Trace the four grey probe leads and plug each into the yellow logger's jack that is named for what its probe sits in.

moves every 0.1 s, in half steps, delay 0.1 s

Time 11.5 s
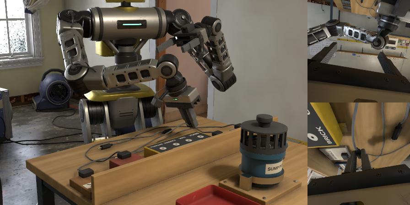C514 R532592558538591517427518566014e441555565 L514536580430532436565491425110e573574656

R470476484474476498500
R470478484473476496500
R473476485473476496500
R477474484474478498500
R483470482474478498500
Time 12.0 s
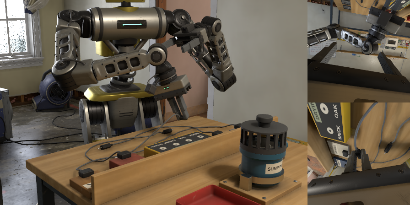C514 R524585554539592501416535541014e432551561 L514536580430532436565491425110e573574656

R488468482473476496500
R492464481473476496500
R495464482473478496500
R499464481472478497500
R499466481473478499500
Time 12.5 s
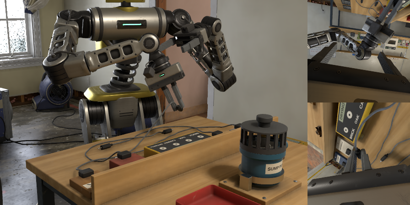C514 R521576549543589487411544511014e428545558 L514536580430532436565491425110e573574656

R502474477474476498500
R504482473473476496500
R506494469473478496500
R506502467473478496500
R507508464473476496500
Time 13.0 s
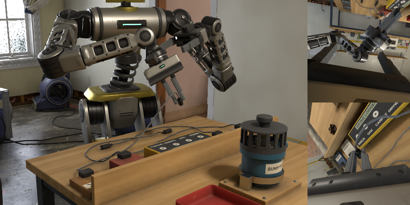C514 R522571542549583474413545479014e425542557 L514536580430532436565491425110e573574656

R507514464473476496500
R505518468473478496500
R498518472473478496500
R491518480473476496500
R484520484473476496500
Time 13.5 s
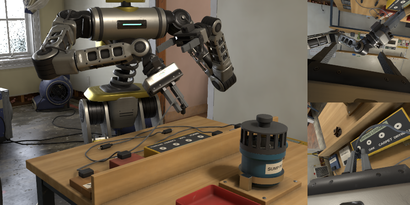C514 R523575533559574466423538449014e418544558 L514536580430532436565491425110e573574656

R479522487473478496500
R476522490473478496500
R482520491473478496500
R490518492474476498500
R505514489474476498500
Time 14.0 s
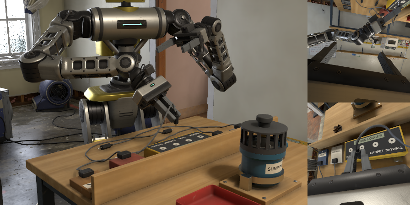C514 R518581530569562463438524425014e408546560 L514536580430532436565491425110e573574656

R514512485473478496500
R526508485475480495500
R533506488478480496500
R531506489482484498500
R525506490484488498500
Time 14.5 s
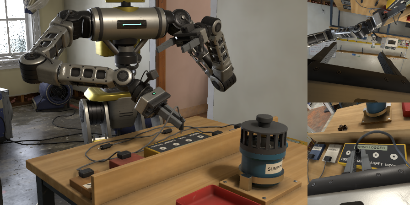C514 R524584526578551465455506411014e411547560 L514536580430532436565491425110e573574656

R517504493490492499500
R509504496494494499500
R503502498
hold
R500500500
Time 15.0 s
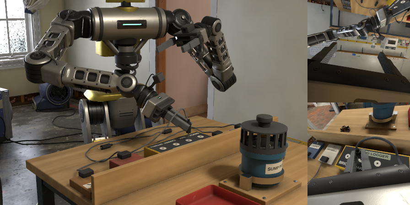C514 R527585525581548466461500408014e413547559 L514536580430532436565491425110e573574656

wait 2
R500504500
R502506499
R502506499
R500506500
R501508502
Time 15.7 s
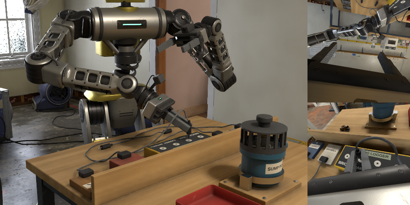C514 R527586525581548466461500408014e413547559 L514536580430532436565491425110e573574656

R501510502
R500510500
R500510500
R500512500
R500514500
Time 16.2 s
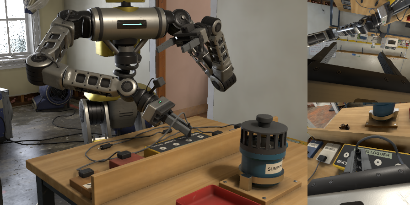C514 R527588525581548466461500408014e414549560 L514536580430532436565491425110e573574656

R498518501501500502500
R498518501501500504500
R498520501
R497524502
R496528501503500505500
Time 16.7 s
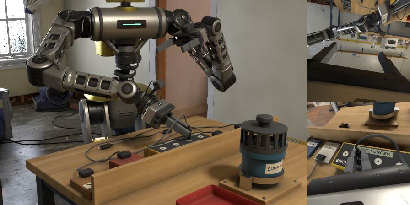C514 R527589525581548466461500408014e414549560 L514536581430532436565491425110e573574657

R496528501
R494530502
R494536502503502508500
R494542502504502509500
R492546503505500511500
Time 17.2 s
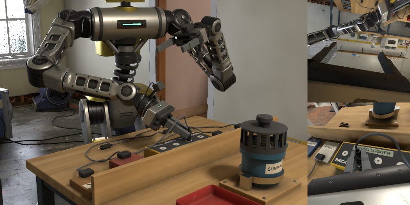C514 R527590525581547466461500408014e414550561 L514536581430532436565491425110e573574657

R492552503
R501504497500500500500 L502502496
hold
hold
hold
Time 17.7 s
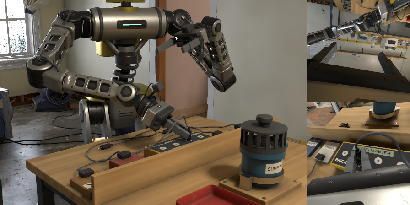C514 R527591525582546466462500408014e414550561 L514536580430532436565491425110e573574656

hold
hold
R502498496
R503494498500502500500
R503494498499502498500
hold
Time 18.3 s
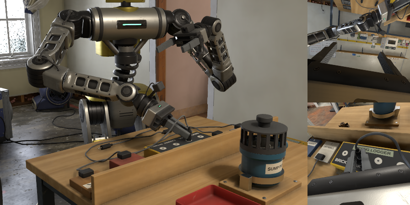C514 R527591525581547466461500408014e414551561 L514536580430532436565491425110e573574656

hold
R500500500500500500500
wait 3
R500500500500500500513
hold
hold
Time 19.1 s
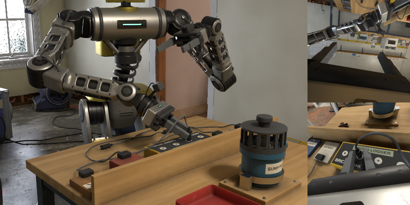C514 R527590525581547465461500408027e414551561 L514536580430532436565491425110e573574657

hold
hold
R494494502
R486488505499500498500 L500500500500500500496
R474482508 L494508492502500499500
R462482511502500499500 L492518481505500497492
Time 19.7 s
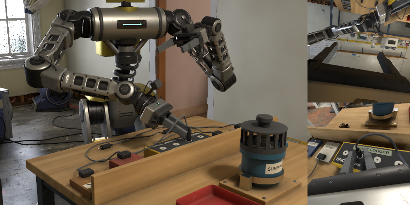C514 R525589525582546465461500408027e412550561 L514536580430533436565491425106e573574657

R448474516506504501500 L485530467509500492500
R436466516508508502500 L480542456512498489489
R427456513513510501500 L475554445515498487500
R423452511518514502500 L471562435518500483489
R422450507519516504500 L467566430518498483500
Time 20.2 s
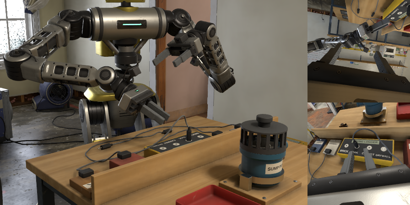C514 R506578530578551463453508412027e393543564 L508549566435548441565494424076e569572644

R420450503522518504500 L467568430518498483488
R418452500524518503500 L470568431519498482500
R420456496525520505500 L470566431519498482489
R421462490525520505500 L467566430518498483500e454484439
R422468488525520505500 L469566429518498483488e448482441
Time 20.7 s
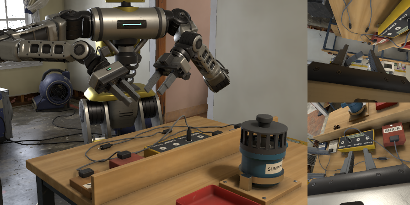C514 R483565529569562462437524426027e376530571 L499568547446568451565497424053e559568627

R421472486525522505500 L469566429518498483500
R422472485527522504500 L469564432518500483493
R422472485527522504500 L473558439517498486500
R421474483528522505500 L477548448514498488496
R422474485526522507500 L483536461510498491500
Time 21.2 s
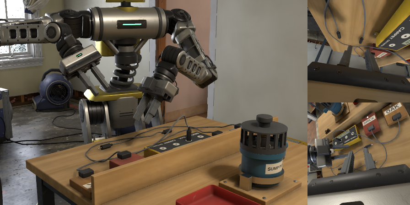C514 R461557525558574466423538449027e367522580 L491585529457582463565500424030e545560612

R423474487525522505500 L488526472507498493500
R432476488522520504500 L494514484
R443480490519516504500
R457484493516512502500 L500500500500500500500
R469488494511508502500 L500500500
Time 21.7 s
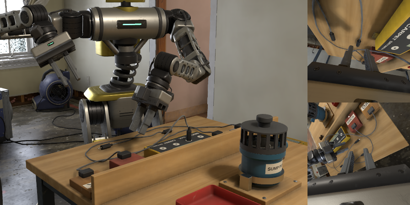C514 R444551523551582473415543471027e363519585 L489589525460585465566500424030e540557609

R482494495506504501500
R494498499
hold
hold
L493508493
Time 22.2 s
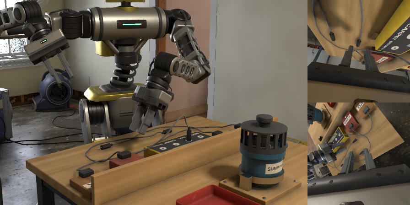C514 R441550522550583474414543474027e362519585 L489588525460585465565500424030e540556609

L485520486500502500497
L475530478
L469538472500502500497
L469542472
L475538478498502501500
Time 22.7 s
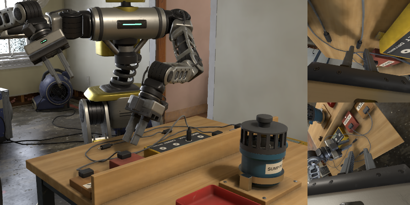C514 R442550522550583474414543474027e362519585 L482597519459585466564501423026e530553605

L485532486
L493526493
L495518496
L498512497
hold
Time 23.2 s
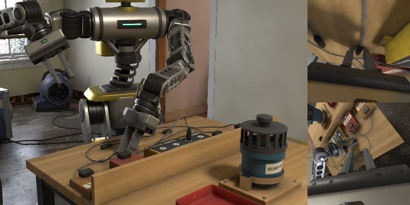C514 R442550522550583474414543474027e362519585 L480604517459585466564500423026e525551604

hold
L500502500502500499474
hold
L500502500500500500500
hold
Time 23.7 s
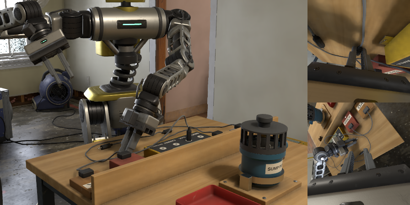C514 R442550522550583474414543474027e362519585 L480604517459585466564500423013e524550604

hold
hold
L500492500499502496500
L503480501499506491500
L503468501500510486500
L505466504499514481500
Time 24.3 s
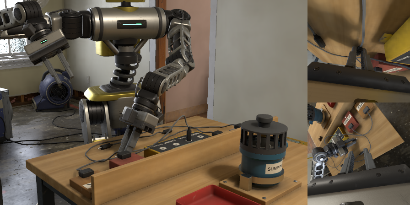C514 R442550522550583474414543474027e362519585 L480602517461586467562498422013e525550603

L508464504498518475500
L512464507497520471500
L512468511497520471500
L516476513499520469500
L519482514499522469500
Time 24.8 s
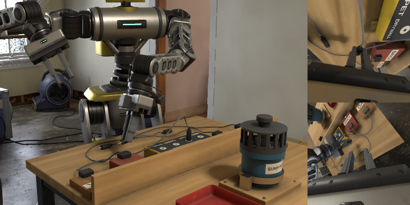C514 R442550522550583474414543474027e362519585 L482592519477593470546483413013e525543601

L516482513497522471500
L517484515499520469500
L517482515499520469500
L516482513497522471500
L518482512497522471500
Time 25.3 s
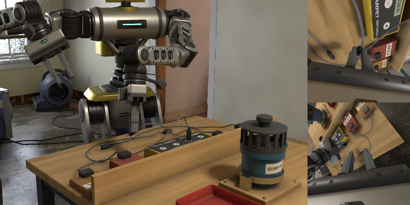C514 R442550522550583474414543474027e362519585 L488587523502595470517470406013e527540599

L519484511499520469500
L521486510499520469500
L523488509499520469500
L523492506499520469500
L525498505497522471500
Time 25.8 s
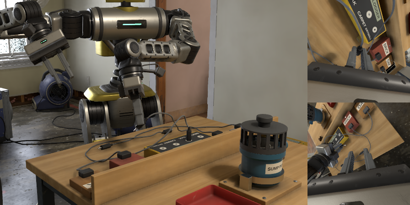C514 R442550522550583474414543474027e362519585 L494583526523591465489467406013e529537599

L528500503497522471500
L529500500499520469500
L527500501499520469500
L527500501497520471500e518482498
L529500500497520471500e519476497
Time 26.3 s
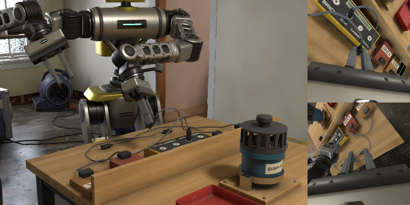C514 R442550522550583474414543474027e362519585 L501583526540581457460473412013e534534598

L529500497499520469500
L528502495499522469500
L530500487497522471500
L533500480497520471500
L531502474498518472500
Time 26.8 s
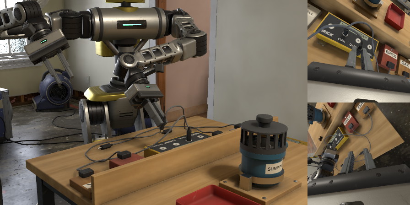C514 R442550522550583474414543474027e362519585 L510583524551566445437485423013e537532598

L529504471498518475500
L524506472497516478500
L520506477498512482500
L512504482501508490500e493492497
L508504490501504494500e493488497
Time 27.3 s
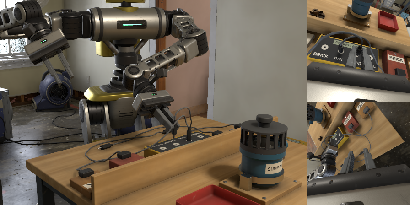C514 R442550522550583474414543474027e362519585 L516584518556554437426498433013e537532598

Le496492498
hold
hold
L500500500
hold
L500504500
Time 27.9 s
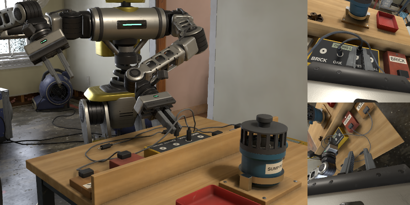C514 R442550522550583474414543474027e362519585 L517585516556553436425500434013e536530598

L499508503499500498500
L499510503
L498508501
L500508500
L500510500
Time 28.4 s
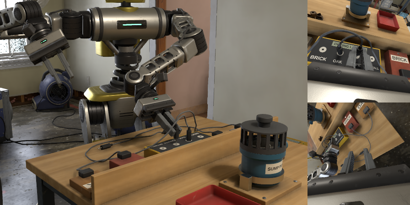C514 R442550522550583474414543474027e362519585 L517587517556552436425500434013e535531598

L500512500
L500512500
L500512500
L498514501
L498518501
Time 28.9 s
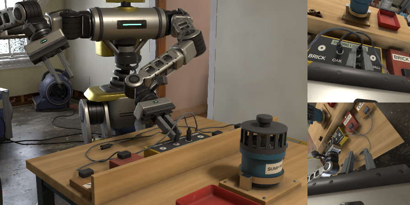C514 R442550522550583474414543474027e362519585 L517589517557551435425500434013e534533598

L498522501504502502500
L498522501505502504500
L498526501
L497530502506500506500
L497534502
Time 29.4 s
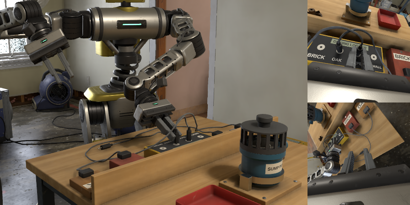C514 R442550523550583474414543473027e362519585 L517590517557551435424500434013e534533598

L496536505
L496536505507502507500
L494540506
L501504497500500500500
hold
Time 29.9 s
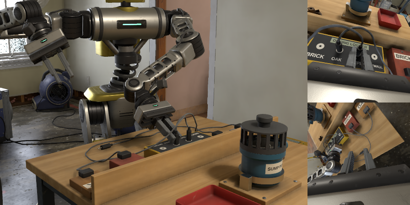C514 R442550523550583474414543474027e362519585 L517591517557550435425500434013e533534598

hold
hold
hold
hold
L502498496
L502494496500500500500
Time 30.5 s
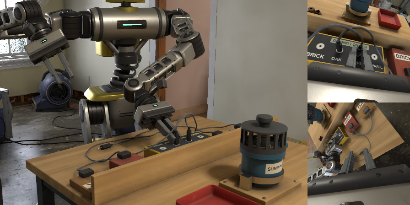C514 R442550522550583474414543474027e362519585 L517591517557551435425500434013e533534598

hold
hold
L500500500500500500500
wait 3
L500500500500500500513
hold
hold
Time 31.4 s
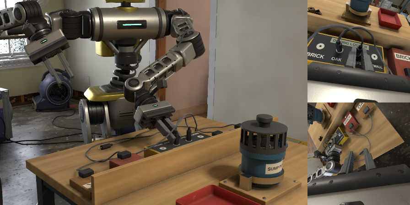C514 R442550522550583474414543474027e362519585 L517591517557551435425500434026e533534598

hold
hold
R506504506503502501500 L496494505
R514510510506506501500 L491488508497500499500
R526518517511510502500 L486482519
R535522523517514503500 L482478531501500502500
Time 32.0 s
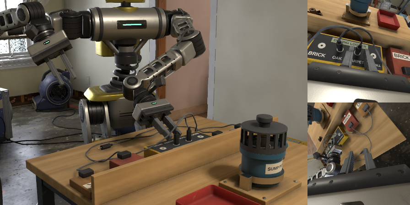C514 R444552524549584475413544478027e363519584 L516589518557550435425500434026e534533598

R545528530519516504500 L484468544502498506500
R551532536522518504500 L488458554501496509500
R556534540525520505500 L500450560503494515500
R556536540527522504500 L513446566503492519500e556444508
R556536540525522505500 L527444569505490521500
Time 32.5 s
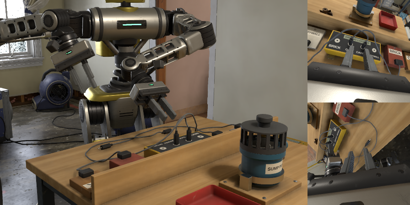C514 R459561534541590487410542506027e373523573 L514577534553558438428493431026e546521599

R556534540525522505500 L534444569507490524500
R557534539525522505500 L544448569507488529500
R557534539527522504503e548512468 L553452568506486530500
R557534541527522504500e548508470 L558458565506488530500
R556532540525522505500e551516473 L561462565507488532500
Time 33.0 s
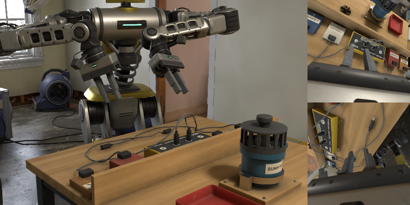C514 R473570544536593500411534531027e383527565 L525563551543572445437480425026e565514607

R558534540525522505500e555522475 L564464566508486533500
R558534540525522505500 L564464563508486533500
R556532540525522505500 L557468556507488529500
R556532540527520504500 L550472549505490525500
R557532539526520502500 L536478536503492519500
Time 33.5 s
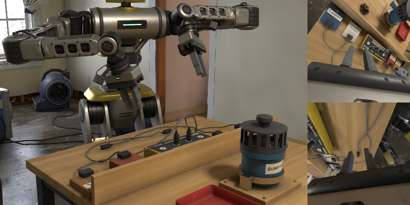C514 R489579555533593516419519556030e398532559 L541554568525585454454469417026e587511629

R557532539524522503500 L525486526503494512500
R550528534522520504500 L513492515503498508500
R543524529519516504500
R535518523514512503500
R523512516508508502500
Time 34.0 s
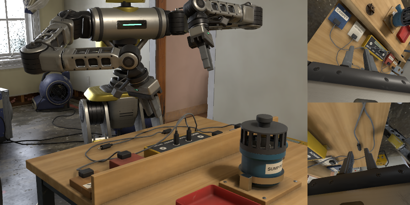C514 R504587565534589530431502573030e414540557 L546551573519588457459467415026e594512639

R511506509504504499500
R504502502502502499500
hold
hold
R506510506
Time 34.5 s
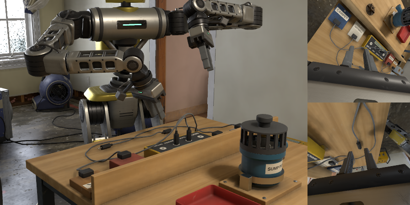C514 R506588566535588532433500574030e415541557 L546551573519588457460467415026e593512639

R512520511500500500497
R520532518500498500500
R525542522
R523544523
R518540517
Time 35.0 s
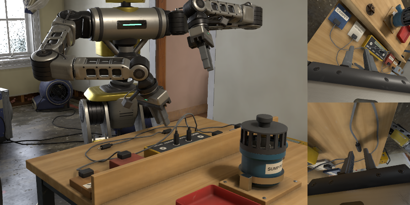C514 R511597571534588532432500573027e420546558 L546551573519588457460467415026e593512639

R512532511
R506524506
R504518502
R501512502
hold
